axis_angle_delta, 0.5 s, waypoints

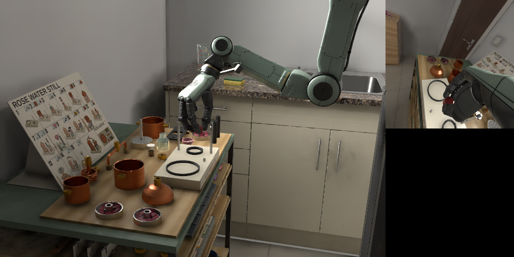R 493 87 1017, -11 10 -99, 68 74 0, 15, tips 18 36 148, 31 67 150, 7 72 150, -14 51 68. Base. Camera 173 1445 1504, 23 -91 -33, -97 -24 1

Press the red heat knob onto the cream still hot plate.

position: -1.7 0.8 -6.4; rotation: 0.00 0.00 -1.00 2.0; gripper: 0.0; thumb: 0.4 2.6 -0.8; index: -0.2 -1.2 -0.4; middle: 0.0 -1.1 -0.5; ring: 0.0 -0.1 0.0
base: 0.0 0.0 0.0
